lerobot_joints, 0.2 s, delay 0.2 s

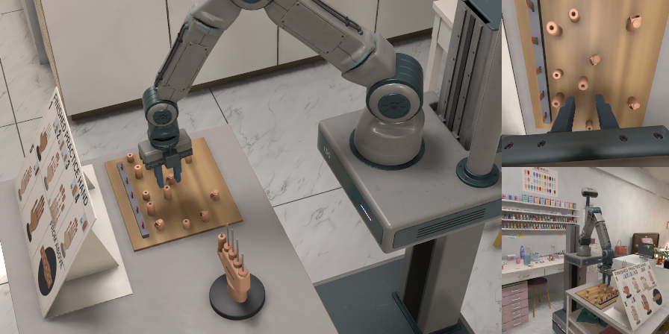R joints 29 45 10 108 -14 28 75, 517 -178 85, 0 0 -100, -100 -9 -1, 31. Torso joints 604. Base. Camera 796 1143 1470, -24 -66 -71, -93 35 -1
{"j1.pos": 29.1, "j2.pos": 44.8, "j3.pos": 9.8, "j4.pos": 107.9, "j5.pos": -14.1, "j6.pos": 28.2, "j7.pos": 75.3, "grip.pos": 28, "t1.pos": 604.5, "forward.pos": 0.0, "left.pos": 0.0, "turn_left.pos": 0.0}

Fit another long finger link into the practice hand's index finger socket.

{"j1.pos": 30.0, "j2.pos": 46.7, "j3.pos": 9.4, "j4.pos": 106.3, "j5.pos": -14.4, "j6.pos": 27.8, "j7.pos": 74.1, "grip.pos": 28, "t1.pos": 604.5, "forward.pos": -0.1, "left.pos": 0.0, "turn_left.pos": 0.0}
